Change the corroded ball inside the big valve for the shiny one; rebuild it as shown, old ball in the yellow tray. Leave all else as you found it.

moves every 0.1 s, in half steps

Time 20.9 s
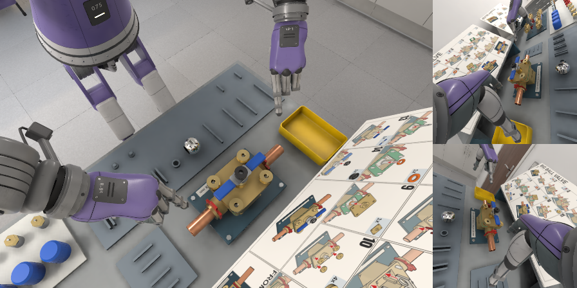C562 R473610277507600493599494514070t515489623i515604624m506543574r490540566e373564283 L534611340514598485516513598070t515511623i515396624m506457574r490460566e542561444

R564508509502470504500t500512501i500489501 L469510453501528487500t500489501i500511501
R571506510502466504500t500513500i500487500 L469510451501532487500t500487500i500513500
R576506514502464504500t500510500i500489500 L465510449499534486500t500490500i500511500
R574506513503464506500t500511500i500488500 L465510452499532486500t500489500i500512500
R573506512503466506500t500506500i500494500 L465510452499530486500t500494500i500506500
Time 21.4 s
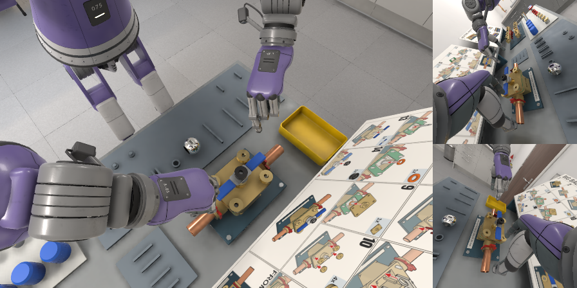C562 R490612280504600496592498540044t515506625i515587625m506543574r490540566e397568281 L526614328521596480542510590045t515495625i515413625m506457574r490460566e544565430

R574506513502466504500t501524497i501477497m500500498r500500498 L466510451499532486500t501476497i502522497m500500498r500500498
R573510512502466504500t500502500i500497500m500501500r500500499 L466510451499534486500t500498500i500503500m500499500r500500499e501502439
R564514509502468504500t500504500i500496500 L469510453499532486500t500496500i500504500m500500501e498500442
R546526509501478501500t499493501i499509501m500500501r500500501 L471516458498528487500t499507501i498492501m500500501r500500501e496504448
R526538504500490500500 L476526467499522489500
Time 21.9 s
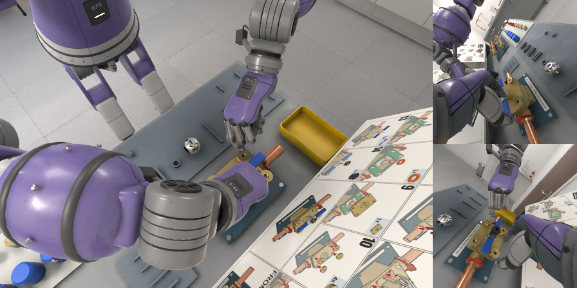C562 R509616283500600500574500567028t515517624i515575625m506544574r490540565e424569286 L517617314527592472569502572028t515483625i516425625m506456574r490460566e544566414

R508546500 L485536481500514494500
R503548500i500501500 L492542490
R500544500 L499542499i500499500
R500536500 L500536500
R500520500 L500522500
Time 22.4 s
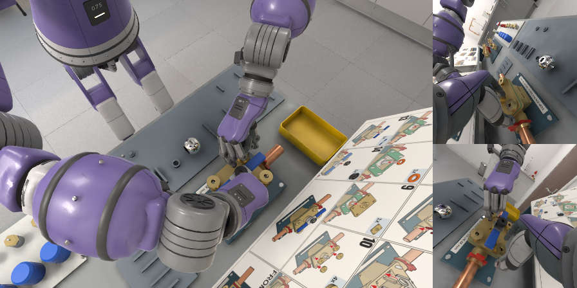C562 R510627283500600500573500568032t515514625i515579625m506543574r490540566e426574289 L515627311527591470573500568033t515486625i515421625m506456574r490460566e542571410

hold
hold
hold
hold
R499504472 L500504533
R496506448 L502506558
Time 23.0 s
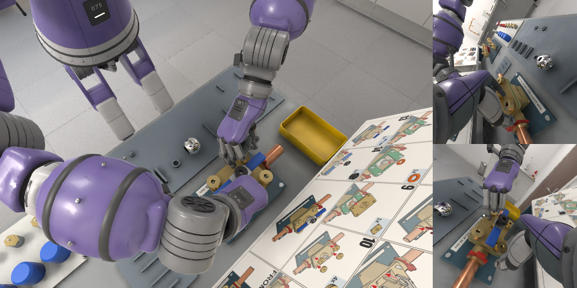C562 R510629281500600500574500568032t515514625i515579625m506543574r490540566e427574289 L515629314527591470573500568033t515486625i515421625m506456574r490460566e542572412

R484504467500498500500 L515506540
R472500501e465498482 L527502503
R466500517 L533502478
R468502530 L534500468i499505500
R489502536i503488501 L518500465i498510500
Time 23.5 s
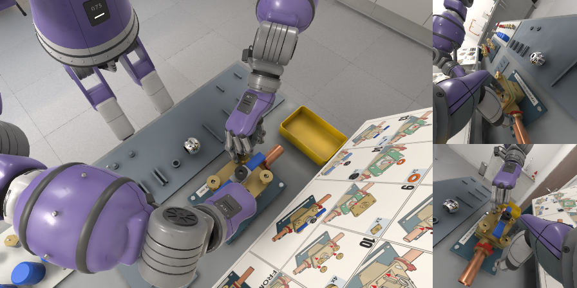C562 R505629280501600500573499568038t515514625i512590625m506543574r490540566e421574287 L519629316526592470574501567037t515486625i516411625m506456574r490460566e543571415

R514502532i503486500 L490500467i499513500
R542500513i502489500 L461500486i500510500e497500476
R552500487i501497500 L450498511i500501500
R525498463i499502500 L474498538i500498500
R490500454i499504500 L508502551i500497500
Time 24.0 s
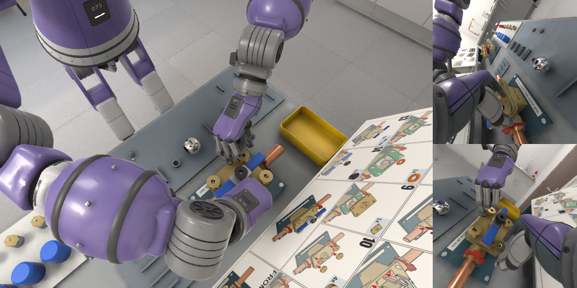C562 R512629281500600500573500569030t515514625i516576625m506543574r490540566e430574290 L513629315527591470573500568031t515486625i514423625m506456574r490460566e543572413

R470500470 L530500530
R466500499i500502500 L534500498
R467500519 L534500477
R469502531i502496500 L535500467500498497500
R486504536i503489500e474502490 L517500464i498509500
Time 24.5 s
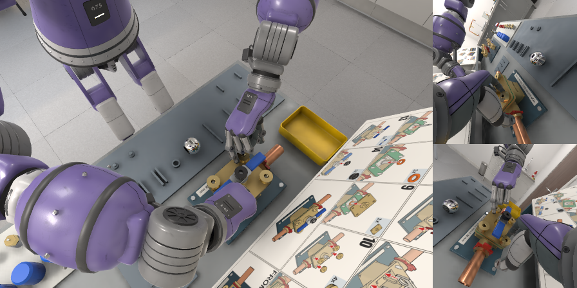C562 R505629281501600500573500568037t515514625i513589625m506543574r490540566e421575287 L520629315527591470574501567037t515486625i515411625m506456574r490460566e543570415

R513502530i503486500 L488500468i499513500
R542500513i502489500 L461500486i500509500
R553500492i501496500 L450500511i501501500
R526498465i499502500 L477500538i501498500
R489498452i499504500 L510500549
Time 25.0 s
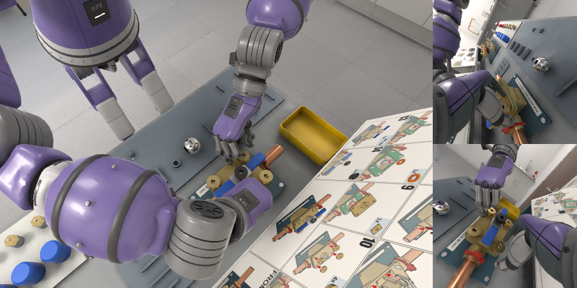C562 R512629281500600500573500568030t515514625i516575625m506543574r490540566e430573290 L513629315528591470573500568032t515486625i515422625m506456574r490460566e542572413

R469500472i499504500 L528500528e506484532
R466500499 L532500497i500499500
R467500519 L534500477
R469502531 L535500467
R486504536i503489501 L517500464i498509500
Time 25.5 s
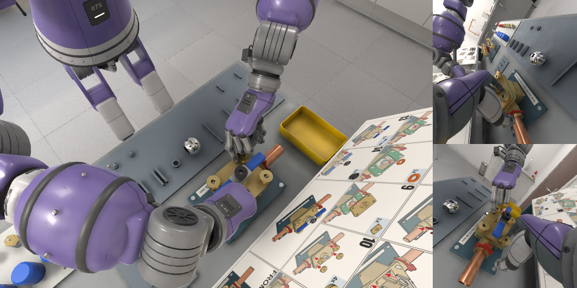C562 R505628279501600500573500568037t515514625i512590625m506543574r490540566e421575287 L519629316527591470574500567038t515486625i517411625m506456574r490460566e543570414

R513502530i503486501 L488500468i498513500
R542500513i502489500 L460500488i499509500
R555500490i501497500 L448500513i500501500
R526498465i500502500 L474500538i501498500
R489498452i499504500 L510500549
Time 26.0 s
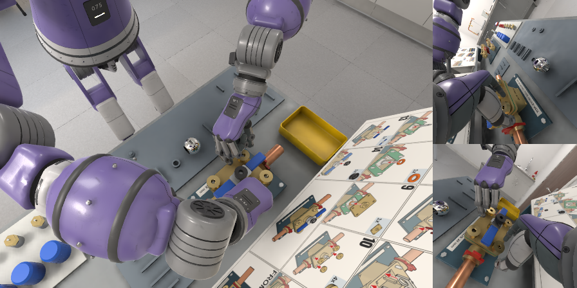C562 R512629281500600500573500569031t515514625i516576626m506543574r490540566e430574291 L513629315528591470573500568032t515486625i515422625m506456574r490460566e542571413

R469500469e477494484 L528500528
R466500499 L535500500e504486504
R466502520 L534500477
R469502531 L535498467
R488504537i503489500 L516502464i498509500
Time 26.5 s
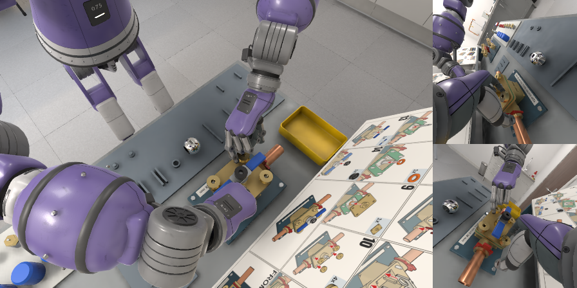C562 R505628280501600500573499568037t515514625i513590625m506543574r490540566e421574287 L520629315527591470574500567037t515486625i516411625m506456574r490460566e543569414

R513502533i503486500 L488502468i498513500
R542500513i502489500 L461500486i499510500
R552500487i501497500 L450498511i500501500
R526500465i500502500 L475500537
R492500452i499504500 L508500551i500497500
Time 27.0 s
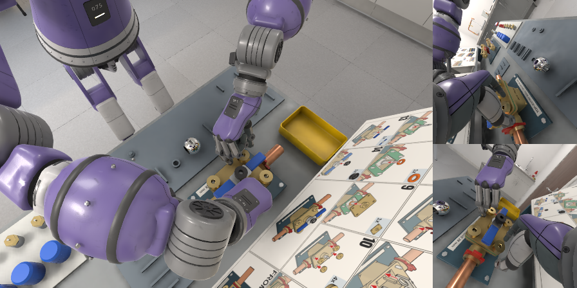C562 R512629281500600500573500569031t515514625i516576625m506543574r490540566e430574290 L513629315528591470573500568032t515486625i515423625m506456574r490460566e543571413

R469498472 L528500528i500498500
R463500499 L534500498
R466502520 L534500477
R470502530e452504481 L535500467
R489504536i504488501e475500491 L516500464i498510500e500496467
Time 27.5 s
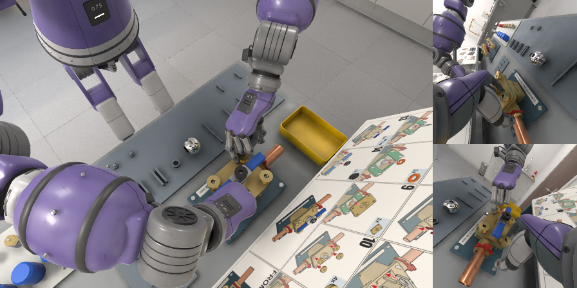C562 R505628281501600500573500568037t515514625i513590625m506543574r490540566e421575287 L520629315527591470574500567037t515486625i515411625m506456574r490460566e543570414

R514502532i503486501 L488500468i499513500e497498465
R540500515i502488500 L460498488i500509500
R552500490i500497500 L448500513i500501500
R528498463i499503500 L474500538i500498500
R492498452 L510502549
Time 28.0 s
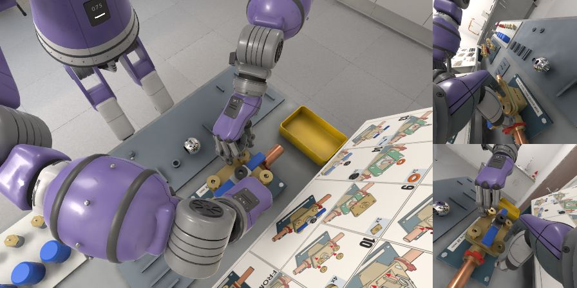C562 R512629281500600500573500569030t515514625i516576626m506543574r490540566e430573290 L513629315528591470573500568032t515486625i514423625m506456574r490460566e543570412

R469500469 L530500530
R465500500 L534500498
R467500519 L534500477
R469502531 L535500467i499503500
R488504535i504488500 L516500464i498510500
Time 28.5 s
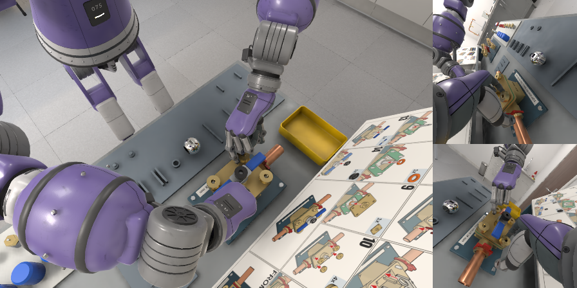C562 R505628281501600500573500568037t515514625i513589625m506543574r490540566e421575287 L520629315527591470574500567037t515486625i515411625m506456574r490460566e543569414

R513502530i503486500 L488500468i500513500
R542500513i502489500 L458500487i500509500e496500478
R553500489i500497500 L450500511i500501500
R526498465i499502500 L477500538i500498500
R489500452i499504500 L511500550i500497500
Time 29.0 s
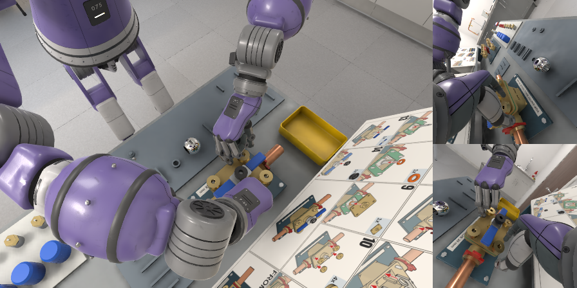C562 R512629281500600500573500569030t515514625i515576625m506543574r490540566e430574291 L513629315528591470573500568032t515486625i515423625m506456574r490460566e543570412

R469498472 L528498528
R465500500e453502477 L532500497
R466502520 L534500477
R469502531 L537500468
R488502535i504489501 L518502465i498510500
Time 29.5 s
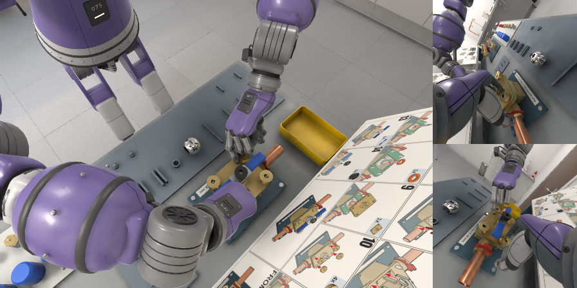C562 R505628281501600500573500568037t515514625i513589625m506543574r490540566e421574286 L520629315527591470574500567037t515486625i515411625m506456574r490460566e543569414

R512502532i503486501 L488500468i499513500
R531500520i502489500 L469498480i500509500
R534496504 L466496496i501501500
R522496496i499501500 L479498505i501498500
Ri499504500 Li500497500
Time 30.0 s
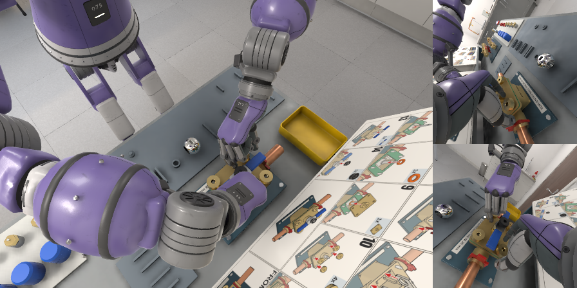C562 R510628284500600500573500568030t515514625i516575626m506543574r490540566e426574289 L515628311528591470573500568032t515486625i515423625m506456574r490460566e543570410

Ri499504500 L500500503i500498500
hold
hold
hold
R498504469 L500502530
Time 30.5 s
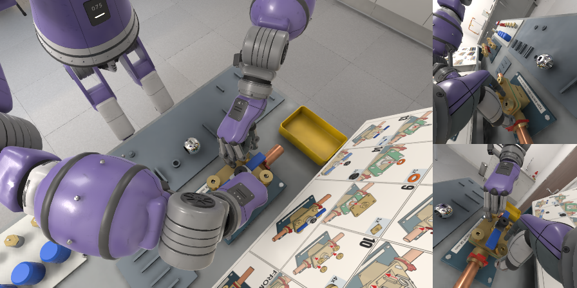C562 R510628284500600500573500568032t515514625i515579626m506543574r490540566e426574289 L515628312528591470573500568032t515486625i515421625m506456574r490460566e543570410

R496508442 L503504556e507490552
R485506463500502500500 L516504539
R472502499 L528500501
R466502520499500501500 L531500477
R468502530 L535500467i498504500
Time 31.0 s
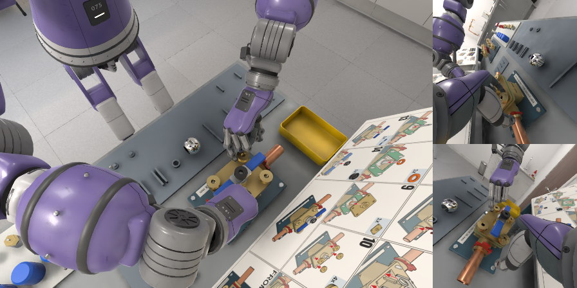C562 R505628280500600500574500568038t515514625i512590625m506543574r490540566e423574288 L519629316527591470574500567037t515486625i516411625m506456574r490460566e544568416

R488502535i504488500 L517500464i498510500
R513502530i503485500 L490500467i499513500
R540502512i502489500 L461500486i500510500
R553500489 L450500511i500501500
R526498465i499502500 L475500537i500497500
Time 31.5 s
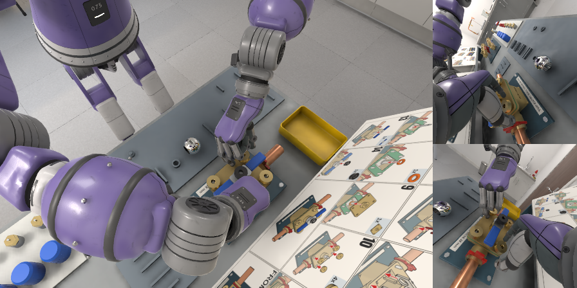C562 R512629282500600500573500568030t515514625i516574625m506543574r490540566e428575290 L513629313528591470573500568031t515486625i515424625m506456574r490460566e543570410

R490498454i499504500e513484501 L510498549
R469500469i499504500 L529500531
R464498498 L533500500
R466502520i500501500 L534500477e502490483
R469502531 L535500467e501490474
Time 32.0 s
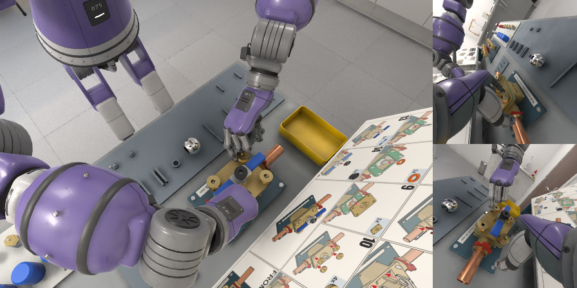C562 R505628279500600499574500568038t515514625i512590625m506543574r490540566e423574287 L519629316527591470574500567038t515486625i516411625m506456574r490460566e544568415

R488504535i504488501 L517502464i498510500
R513502530i503485501 L487502470i499513500
R542500513i502488500 L460498488i500508500
R555500490i500496500 L448498510i500501500
R526500465i499502500 L475500537i500498500
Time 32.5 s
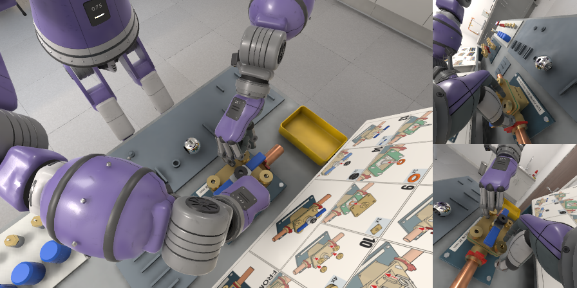C562 R512629282499600500573500568030t515514625i516575626m506543574r490540566e428574289 L513629313528591470573500568031t515486625i514423625m506456574r490460566e543569410

R489500452i499504500 L508502551
R469498469i499504500 L529500531
R466500502 L534500498
R466500520e446504479 L536500478i501500500
R469502531 L537500468
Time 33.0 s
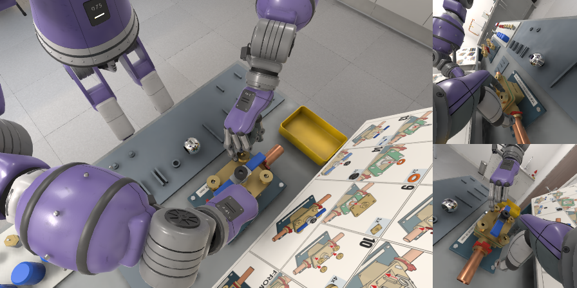C562 R506628278500600499574500568037t515514625i512590625m506543574r490540566e423574287 L518629317527591470574500567037t515486625i516412625m506456574r490460566e544568415

R488502535i504488500 L516500464i498511500
R513502533i504484500 L488502468i499514500
R542500513i502488499 L458500487i500510500
R553500489 L448500510i500501500e500502497
R526500465i499502501 L475500537i500497500e504494528
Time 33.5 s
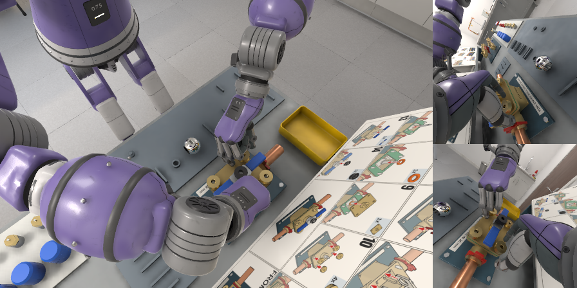C562 R511629283500600500573500568030t515514625i516574625m506543574r490540566e428574290 L513629312528591470573500568031t515486625i515424625m506456574r490460566e543569410

R489500452i499505501 L511500550
R469498472 L530500530
R465500500 L534500498
R467500519 L534498477
R469502531 L535500467
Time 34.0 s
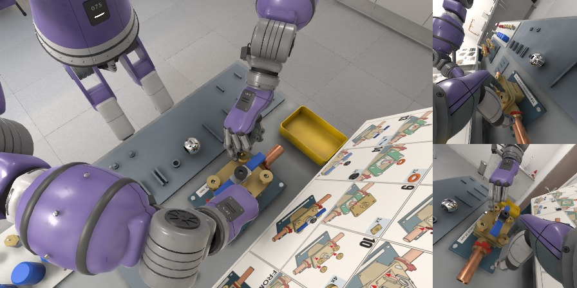C562 R505628279500600500574500568038t515514625i512590625m506543574r490540566e423574288 L519629316527591470574500567038t515486625i516411625m506456574r490460566e544567415

R488504537i504488500 L516500464i498511500
R513502530i503485500e506498500 L487500470i499513500
R542500513i502488500 L460500485i500509500
R553500489i500496500 L448498510i500501500
R526498465i499502500 L477498538i500498500
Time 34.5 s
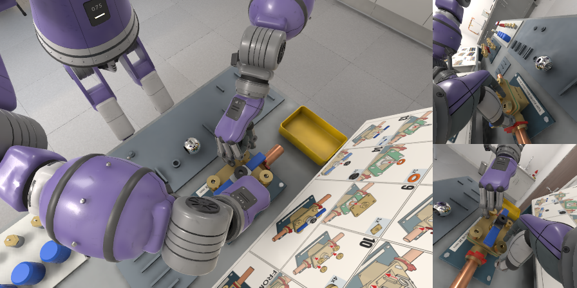C562 R512629282499600500573500568030t515514625i516575625m506543574r490540566e428574289 L513629313528591470573500568031t515486625i515423625m506456574r490460566e543568410

R489498452i499504500 L510500552i500497500e507488549
R469500472i499504500 L528500528
R465500500 L534500498
R466502520i500501500 L534502477
R470502530 L537500468
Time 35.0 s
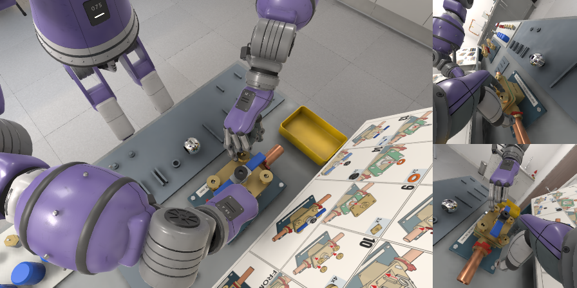C562 R505628280500600500574500568038t515514625i512590625m506543574r490540566e423574287 L519628316527591470574501567037t515486625i516411625m506456574r490460566e544566415

R488504535i504488501 L518502465i499510500
R513502530i503485501 L488502468i500513500
R540500512i502488500 L458500487i500509500
R553498489i500498500 L447498511i500501500
R525498466i499503500 L477500538i500497500
